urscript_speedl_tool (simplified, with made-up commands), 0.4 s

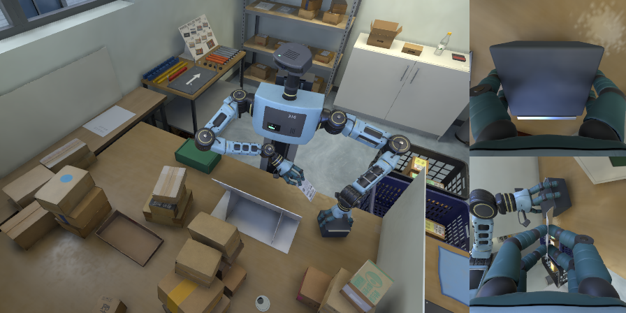R 348 997 807, 75 47 -47, -40 88 25, 0, tips 19 -6 130, 19 6 130, -19 4 131, -19 -7 130. L 519 1120 660, 0 100 0, 100 0 2, 112, tips 18 69 128, 19 -72 127, -19 -72 127, -19 70 128. Base. Camera 1186, 2 72 70, 100 -3 0

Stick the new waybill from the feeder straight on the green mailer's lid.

right: speedl(in_tool([0.000, 0.000, 0.000, 0.00, 0.00, 0.00]), a=5)
right: rq_move(255)
right: set_thumb([0.000, 0.000, 0.000])
right: set_index([0.000, 0.000, 0.000])
right: set_middle([0.000, 0.000, 0.000])
right: set_ring([0.000, 0.000, 0.000])
left: speedl(in_tool([-0.155, -0.023, 0.000, 0.00, -0.01, -1.00]), a=5)
left: rq_move(4)
left: set_thumb([0.000, 0.000, 0.000])
left: set_index([0.000, 0.000, 0.000])
left: set_middle([0.000, 0.000, 0.000])
left: set_ring([0.000, 0.000, 0.000])
set_base([0.000, 0.000, 0.000])
